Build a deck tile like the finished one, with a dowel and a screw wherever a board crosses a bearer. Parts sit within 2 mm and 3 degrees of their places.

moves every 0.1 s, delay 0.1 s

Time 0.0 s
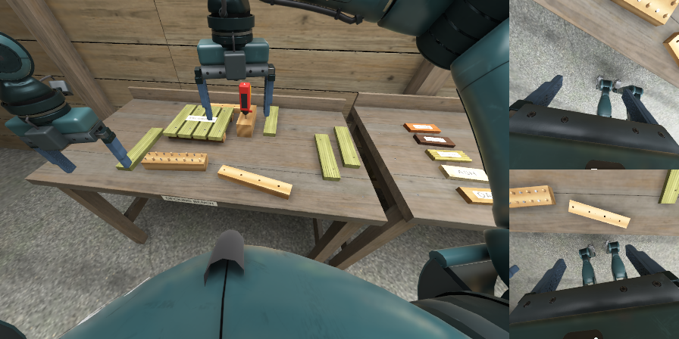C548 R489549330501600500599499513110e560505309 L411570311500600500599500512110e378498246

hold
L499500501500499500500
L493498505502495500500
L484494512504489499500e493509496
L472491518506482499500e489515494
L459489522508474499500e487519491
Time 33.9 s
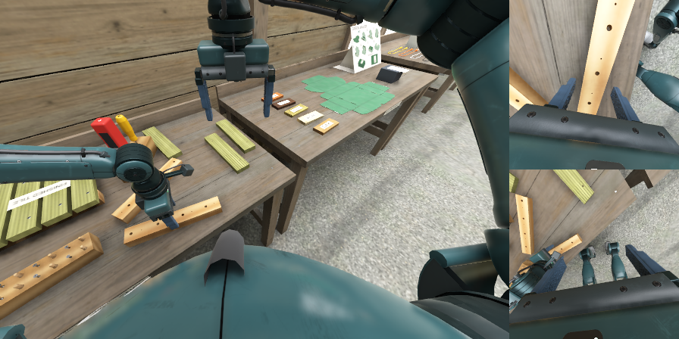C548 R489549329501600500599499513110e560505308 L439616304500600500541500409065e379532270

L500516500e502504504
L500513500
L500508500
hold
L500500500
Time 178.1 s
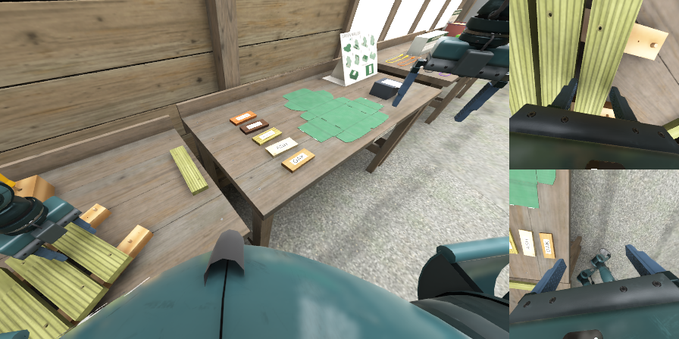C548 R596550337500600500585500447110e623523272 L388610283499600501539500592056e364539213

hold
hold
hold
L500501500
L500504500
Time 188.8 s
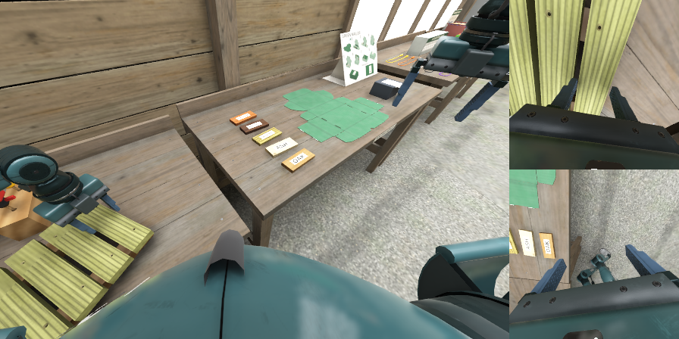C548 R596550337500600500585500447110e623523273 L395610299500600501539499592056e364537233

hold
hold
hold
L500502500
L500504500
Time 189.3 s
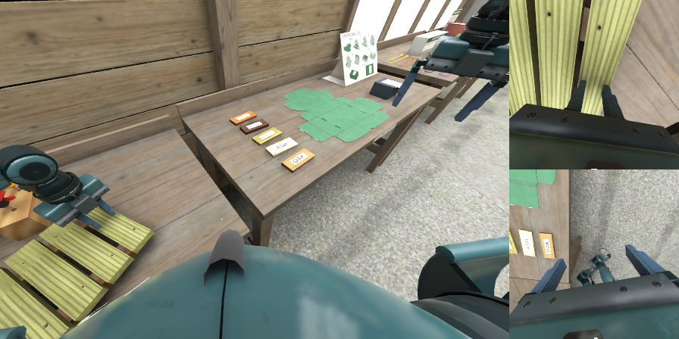C548 R596550337500600500585500447110e623523273 L395610299500600501539499592030e364537233

L500507500
L500511500
L500515500
L500520500
L499521500
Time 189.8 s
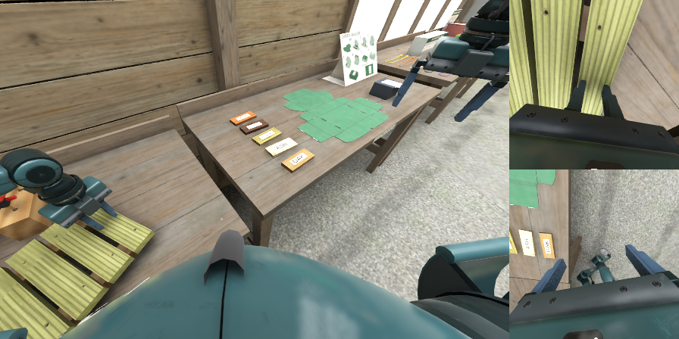C547 R596550337500600500585500447110e622523273 L395612299500600501539499592030e364537234

hold
L499515499
L500507499
L500502500
L500502500
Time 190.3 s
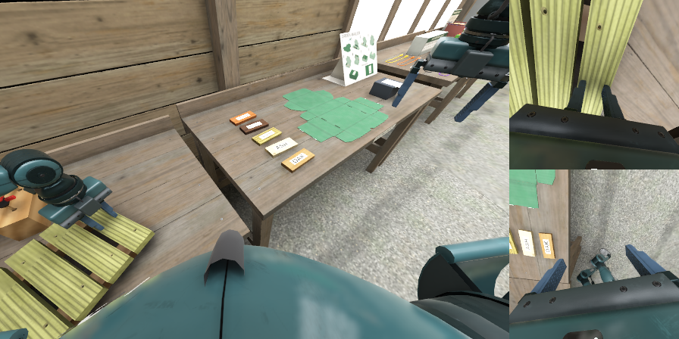C548 R596550337500600500585500447110e623523273 L395612299500600500539500592030e364537234

hold
hold
hold
L497491500500500500540
L494480500e500495493
L490469501501502500500e500493490
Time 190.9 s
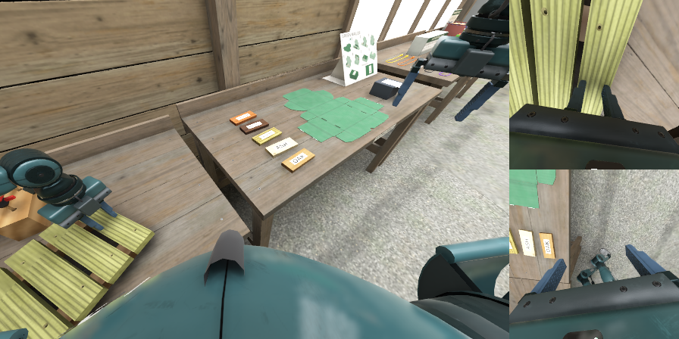C548 R596550337500600500585500447110e623523272 L394610299500600500539500592038e364536232

L485462501500504500500
L480457501499505500500
L478454502500506500500
L477453503500506500500
L477453503499506500500
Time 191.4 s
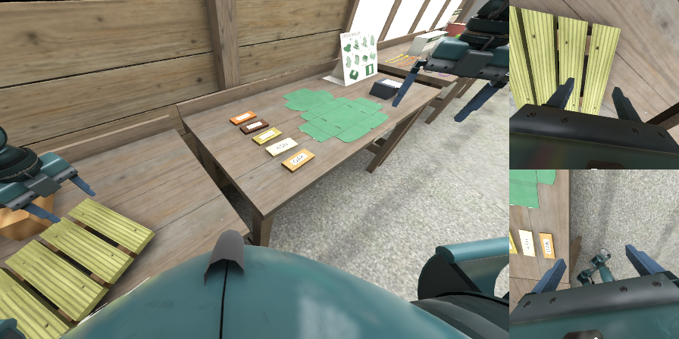C548 R596550337500600500585500447110e623523272 L384588300500600501547499588070e363534227

L473456503499506500500
L468459503500507500500
L462465503500508500500
L457472504500510501500
L453482505500511501500
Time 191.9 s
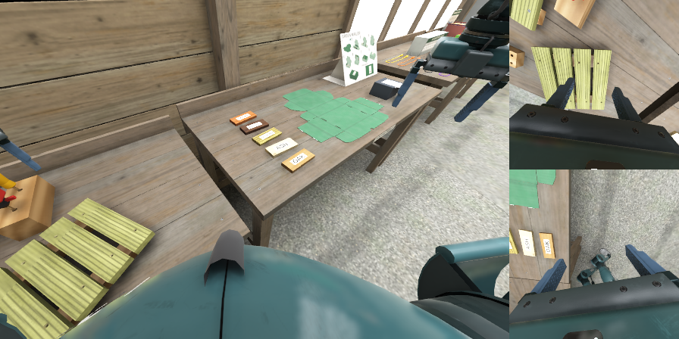C548 R596550337500600500585500447110e623523272 L367566301501600500558499581070e364531230

L450489505500512501500e502490511
L447496505500512501500
L448499505500512501500
L454503504500512501500
L462503504500510501500
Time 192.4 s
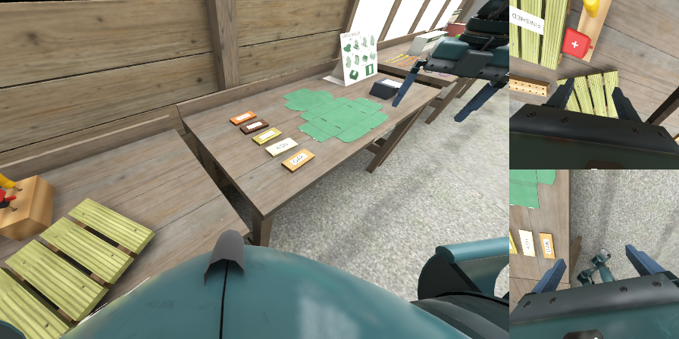C548 R596550337500600500585500447110e623523272 L342561304501600500574499568070e365527235

L472506503500506501500
L481508503
L490507501
hold
L499500500
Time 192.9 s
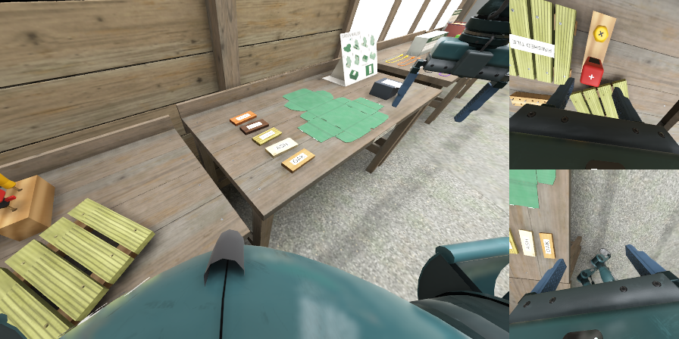C548 R596550337500600500585500447110e623523272 L329564305501600500580499560070e367526242

hold
L500500501
hold
hold
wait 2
L495510501500502500500
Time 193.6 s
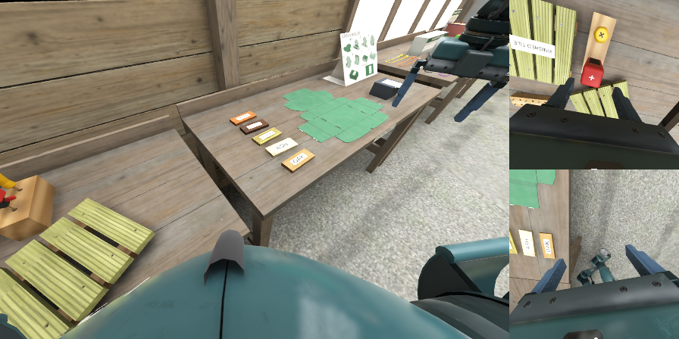C548 R596550337500600500585500447110e623523272 L329564305500600500580500560070e367526243

L491520502500503500500
L493531502
L498538501
L499541500500500501500e497510496
L499538500e498507497
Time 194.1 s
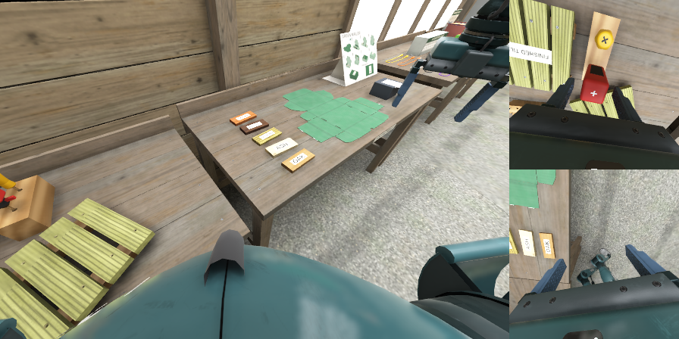C548 R596550337500600500585500447110e623523273 L326579306500600500581500558070e366531243

L500528500
L500518500
L500509500
hold
hold
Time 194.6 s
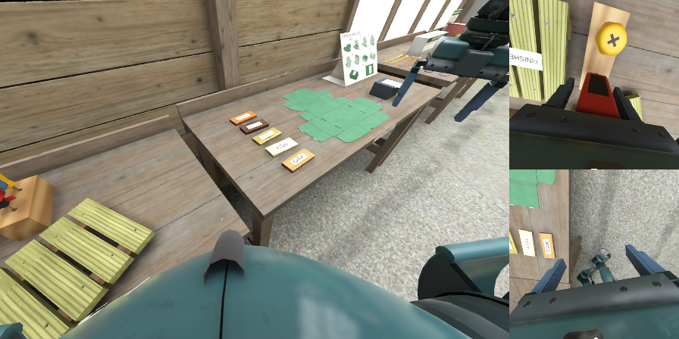C548 R596550337500600500585500447110e623523272 L326590306500600500581500558070e366533242

L500499500500500500460
L500500500500500500460
L500500500500500500460
L500500500500500500460
L500500500500500500460
L500500500500500500460
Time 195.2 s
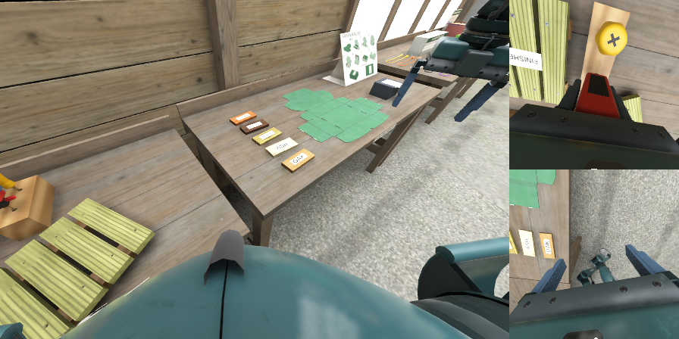C548 R596550337500600500585500447110e623523272 L326590306500600500581500558044e366533242

L500500500500500500490
L500500500500500500490
L500500500500500500490
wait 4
L500488500
L500476500
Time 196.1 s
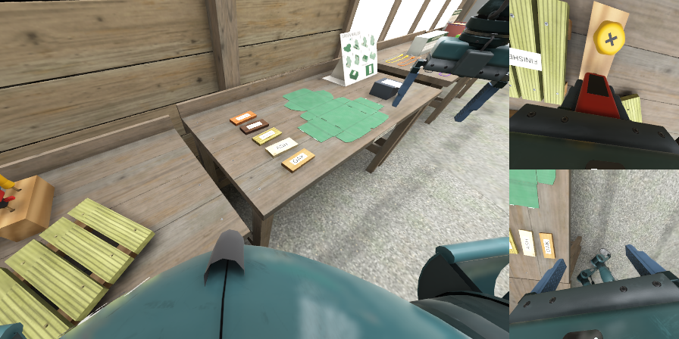C548 R596550337500600500585500447110e623523272 L326590306500600500581500558042e366533242

L501467500
L502463500
L507466500
L516473499
L532484499
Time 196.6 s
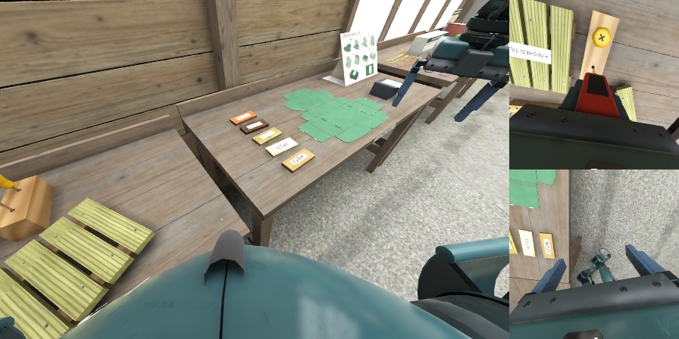C548 R596550337500600500585500447110e623523272 L330572306500600500581500558042e366529241

L545493499
L552499499
L554501499
L555501498499500499500e499500490
L555501498
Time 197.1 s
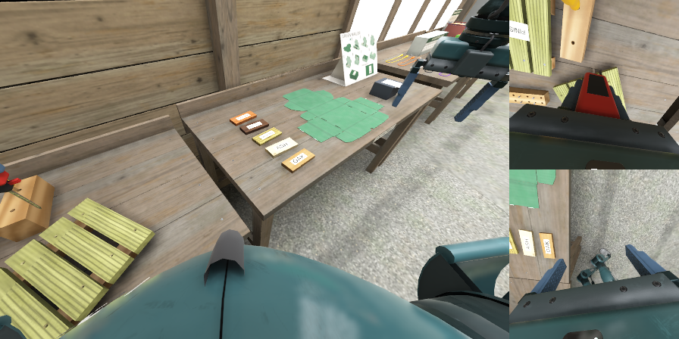C548 R596550337500600500585500447110e623523272 L354571305499600500581501558042e364531233

L555501499
L555501499
L555500500
L552501499
L542501499
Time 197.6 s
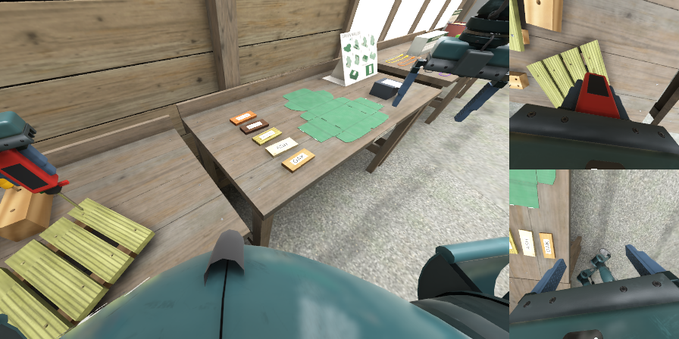C548 R596550337500600500585500447110e623523272 L383571304499600500581501558042e364530233

L530500500
L515500500
L505500500
hold
hold
hold
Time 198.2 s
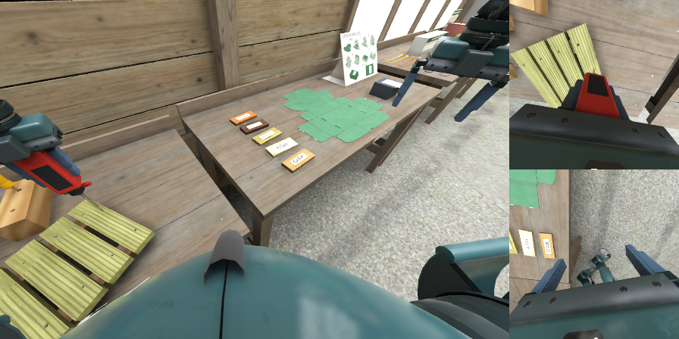C548 R596550337500600500585500447110e623523272 L393572304500600500581500558042e365529236

hold
L501499501
hold
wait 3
B499503507
B498509521
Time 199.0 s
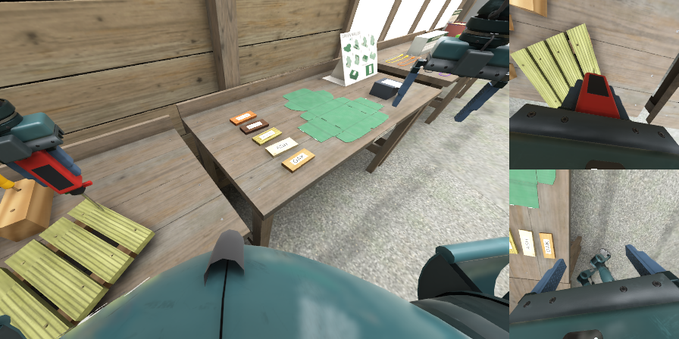C548 R596550337500600500585500447110e622523273 L393572304500600500581500558042e364529236

B497515536
B496520549
B495523559
B493526566
B493529571
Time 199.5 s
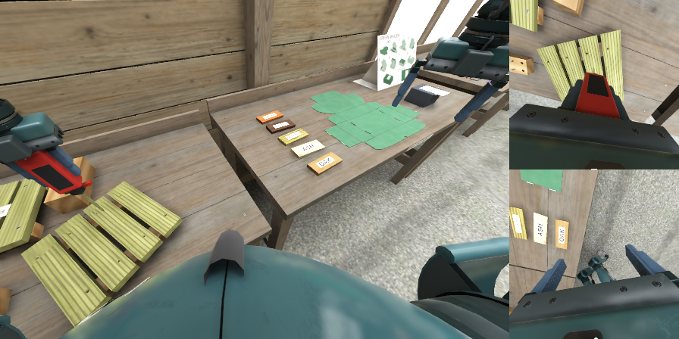C548 R596550337500600500585500447110e623523272 L393572304500600500581500558042e365529236

B493529572
B493528570
L501498500 B493526565
B494523557
B496518546
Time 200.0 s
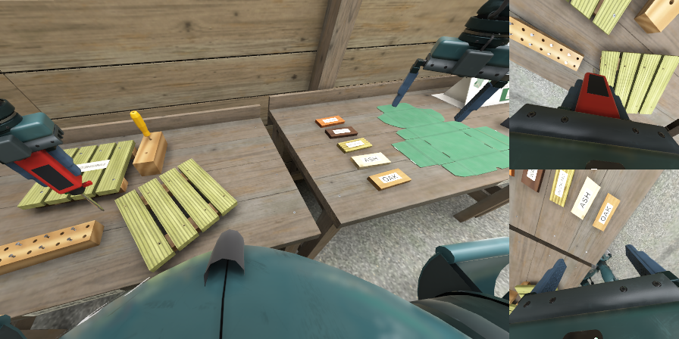C548 R596550337500600500585500447110e621523275 L393572304500600500581500558042e364529233

B497513532
B498507518
hold
hold
hold
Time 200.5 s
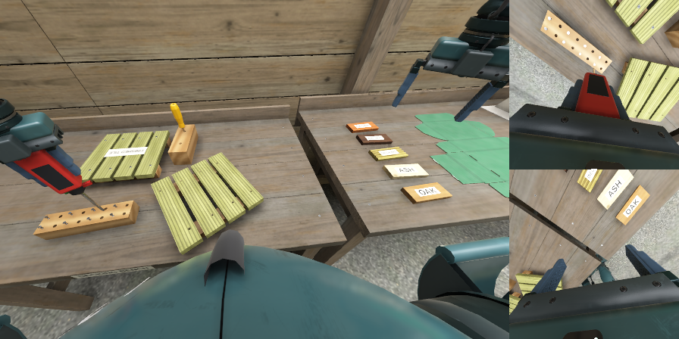C548 R596550337500600500585500447110e623523273 L393572304500600500581500558042e365529237

hold
hold
L500506499
L499512499
L499510499
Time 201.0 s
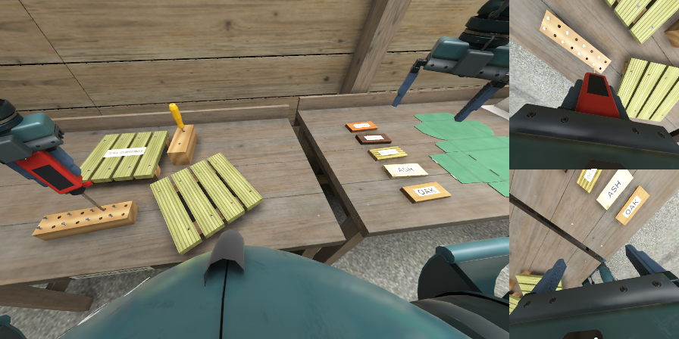C548 R596550337500600500585500447110e623523272 L393573304500600500581500558042e365530236

hold
hold
hold
hold
L500504500502500501500
L500509500503500501500
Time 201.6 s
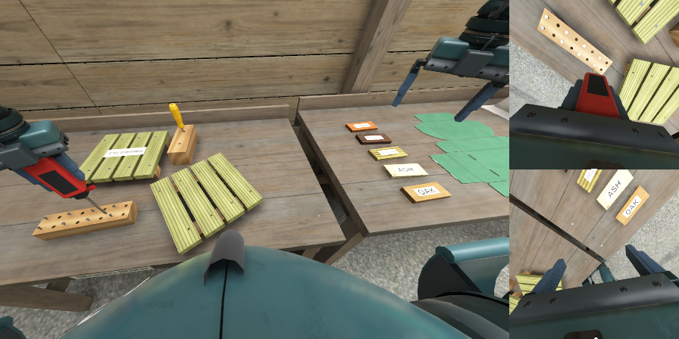C548 R596550337500600500585500447110e623523272 L393576304500600500581500558042e365531235

L500510500502500501500
L499507500
L500505500
L500506500
hold
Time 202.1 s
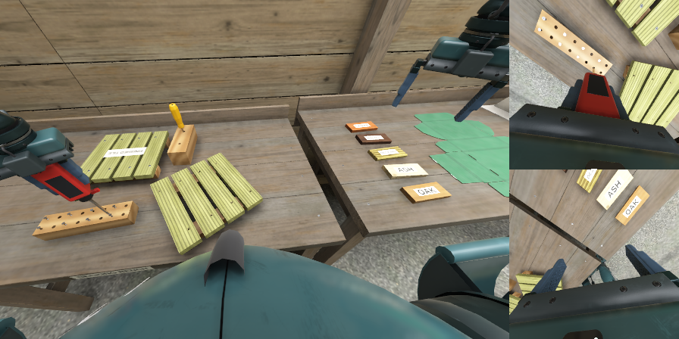C548 R596550337500600500585500447110e622523273 L393579304498600503581499558042e364532234

hold
hold
hold
hold
L500502499
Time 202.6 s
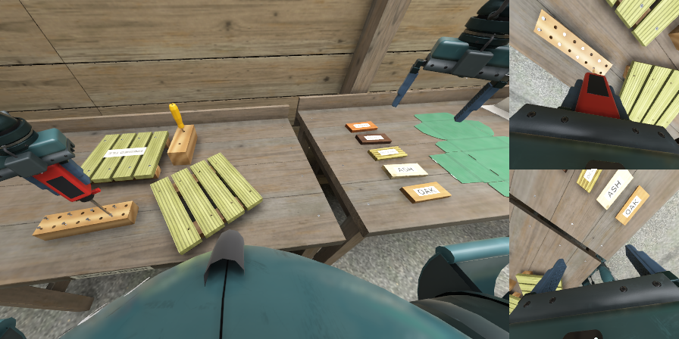C548 R596550337500600500585500447110e622523273 L393580305498600503581500558042e364532235

L500493499
L500481500
L503469501
L508466502
L521476505
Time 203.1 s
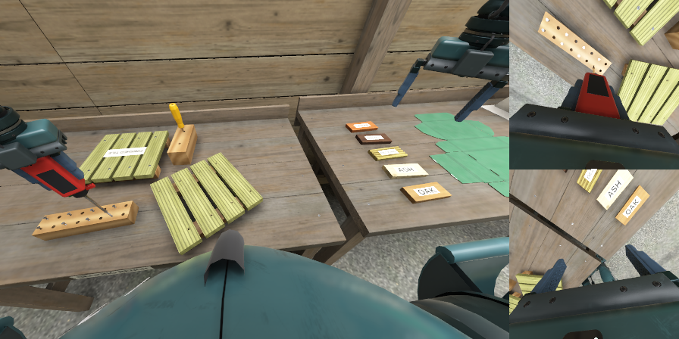C548 R596550337500600500585500447110e623523272 L393573304499600503582500558042e365530235

L536488508e507486523
L547494510e510486530
L551495511e513486534
L552497511e516484535
L553498512499500499500
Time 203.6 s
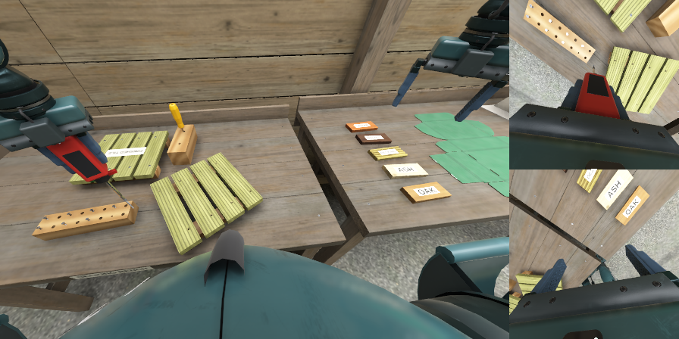C548 R596550337500600500585500447110e623523272 L413565309498600502581500558042e369524249

L553497512
L553497512
L552497511
L552497511e532488534
L552497511500500499500e535488532
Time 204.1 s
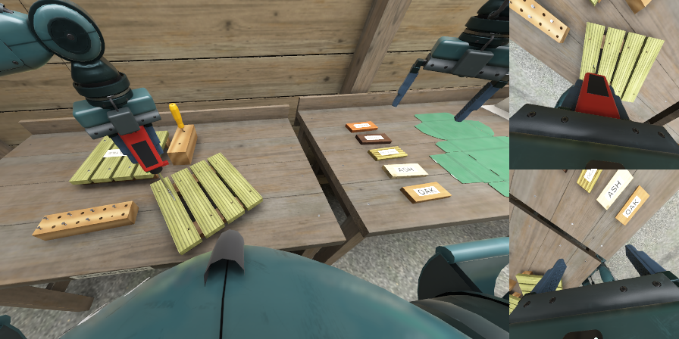C548 R596550337500600500585500447110e623523272 L444564316499600501581500558042e386515274

L552496512e538489530
L552497511
L552497511
L552497511500500499500
L551497511
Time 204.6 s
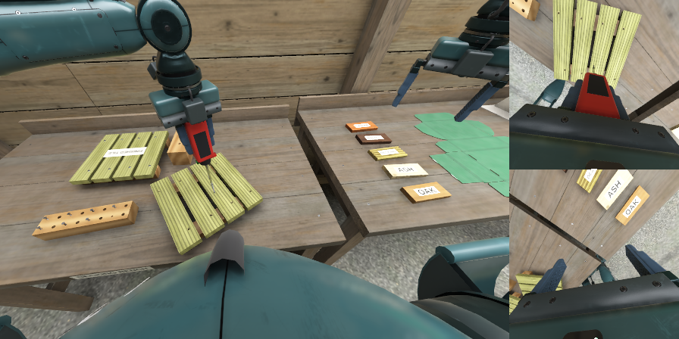C548 R596550337500600500585500447110e623523272 L470563321499600501581500558042e404512286

L544498510e540495514
L535500508
L525502506
L517505504
L509504502
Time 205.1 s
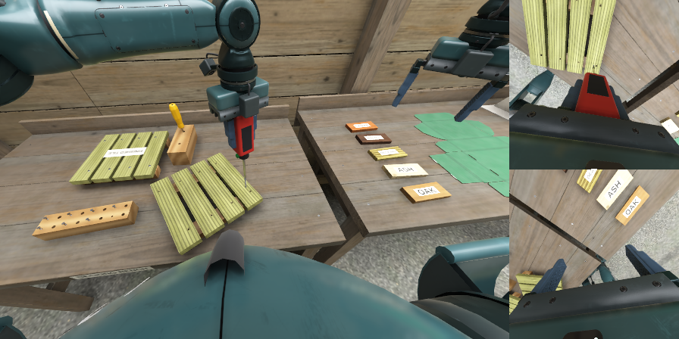C548 R596550337500600500585500447110e623523272 L491564326500600501581500558042e424511294

hold
hold
hold
L500499500499500500500
hold
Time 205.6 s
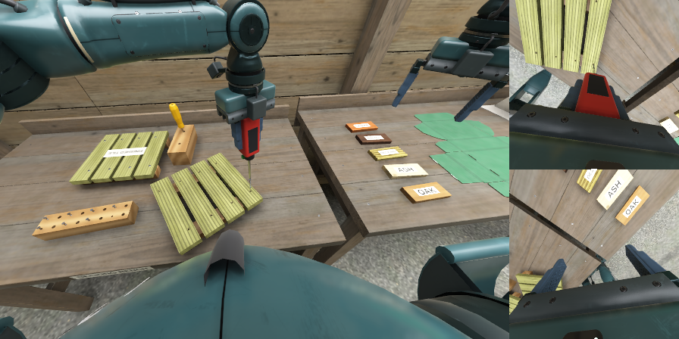C548 R596550337500600500585500447110e623523272 L494565327500600501581500558042e426512295

hold
L500504497501500500500
L500510496502500501500
L500513497
L500512499
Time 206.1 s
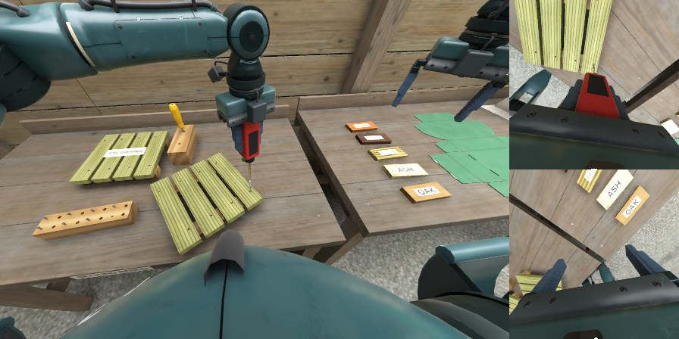C548 R596550337500600500585500447110e623523272 L494567326499600501581500558042e426513295

L500513500
L500514500
L500513499
L500510499
L500509500
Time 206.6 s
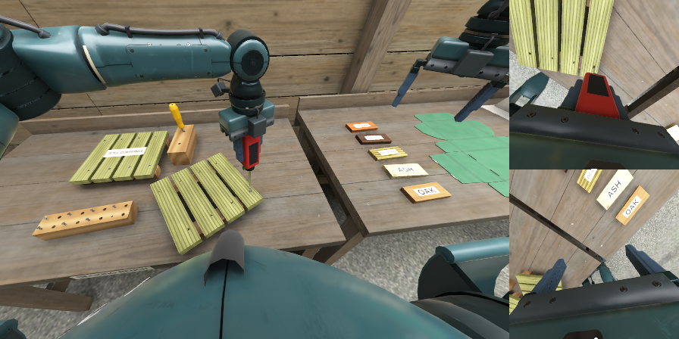C548 R596550337500600500585500447110e623523272 L494574326499600502581500558042e425516296

hold
hold
hold
hold
L499510499
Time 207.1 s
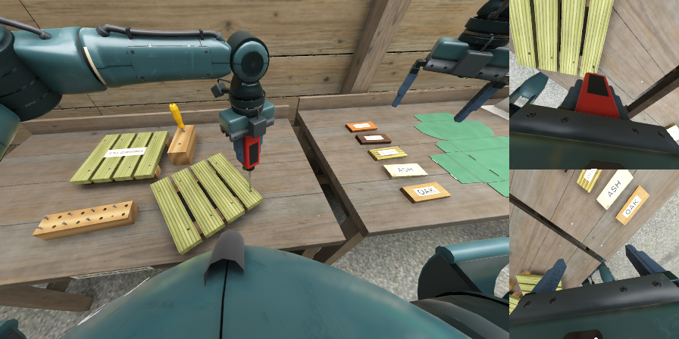C548 R596550337500600500585500447110e623523273 L494574326499600502581499559042e425516297

L499512499
L500514500
L500515500
hold
L499516499
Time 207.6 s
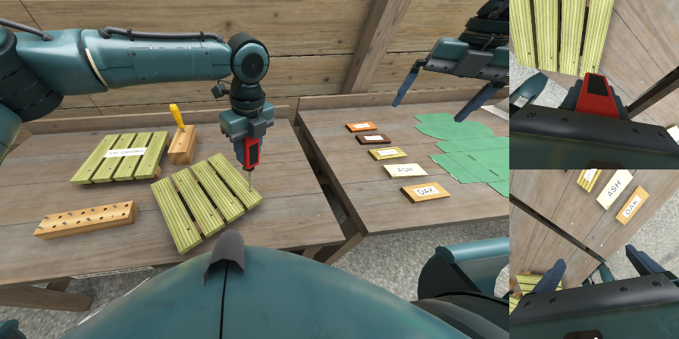C547 R596550337500600500585500447110e623523273 L494575326499600502581499559042e425517297

hold
L500516500
L500516500
hold
hold
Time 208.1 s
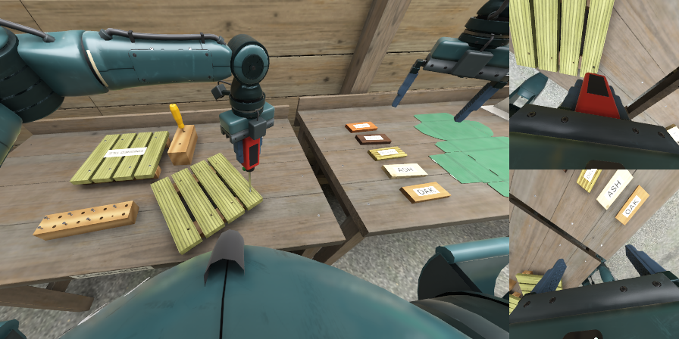C547 R596550337500600500585500447110e623523273 L494575326499600502581499559042e425517297

L499516500
hold
L500516500
hold
L500516499
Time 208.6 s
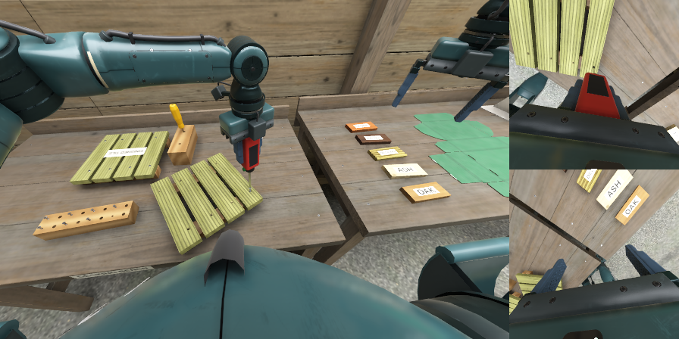C547 R596550337500600500585500447110e623523273 L494576326499600502581499559042e425517297

hold
L499516500
L499516500
hold
L500516500
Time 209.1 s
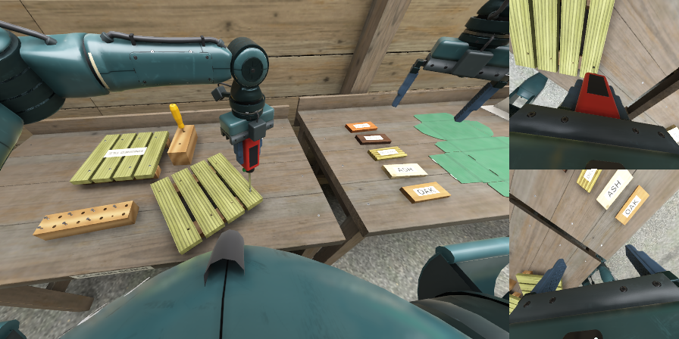C547 R596550337500600500585500447110e623523273 L494576326499600502581499559042e425517297

L500516500
hold
L499516499
L499516499
L500516500
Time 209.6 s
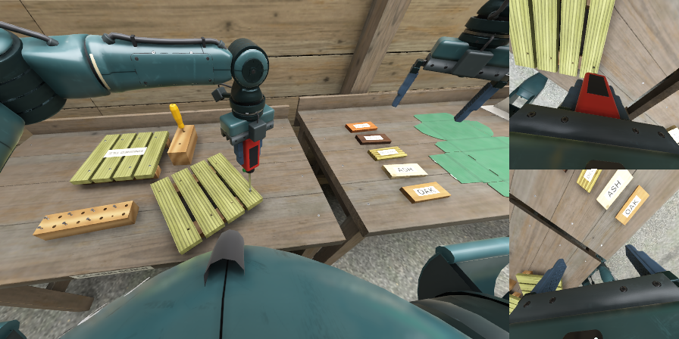C547 R596550337500600500585500447110e623523273 L494577326499600502581499559042e425517297

L500516500
hold
L499516500
L499516500
hold
